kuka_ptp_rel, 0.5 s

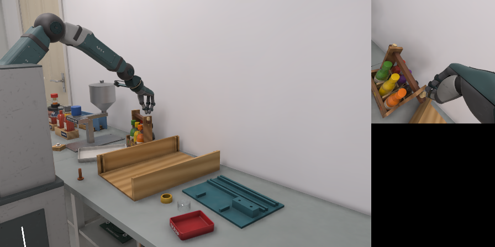R joints 85 37 88 14 -1, 129 -673 221, 0 -8 -100, 9 -99 8, 0, tips 15 41 124, 24 50 125, 6 50 125. Torso joints 642. Base. Camera -1056 205 555, 70 -67 -26, -69 -72 0

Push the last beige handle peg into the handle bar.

PTP_REL {A1 -3.94, A2 -3.55, A3 17.03, A4 -29.90, A5 -4.57}
